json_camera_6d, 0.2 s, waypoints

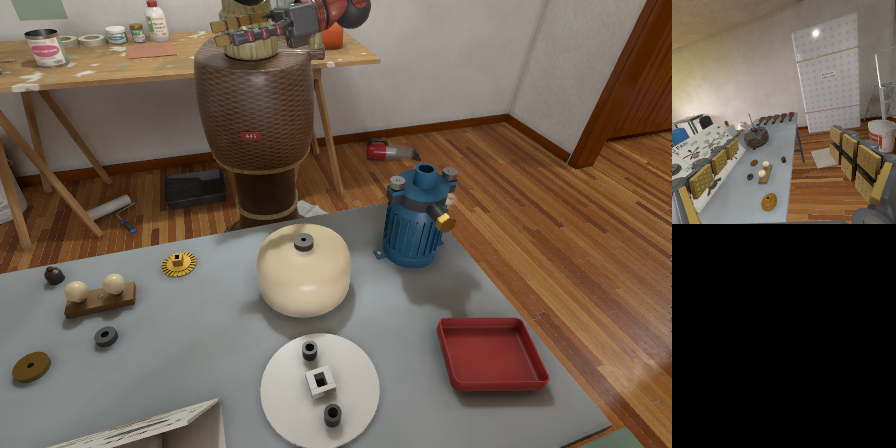R -210 -343 711, -87 38 -31, -47 -44 77, 132. Base. Camera 583, 3 -76 -64
{"arm": {"position": [-0.210, -0.343, 0.711], "rotation": [-0.158, -0.815, -0.557, -0.468, -0.435, 0.769], "gripper": 0.132}, "base": [0.000, 0.000, 0.000]}

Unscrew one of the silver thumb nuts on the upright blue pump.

{"arm": {"position": [-0.208, -0.340, 0.710], "rotation": [-0.157, -0.815, -0.558, -0.466, -0.437, 0.769], "gripper": 0.132}, "base": [0.028, 0.014, 0.000]}
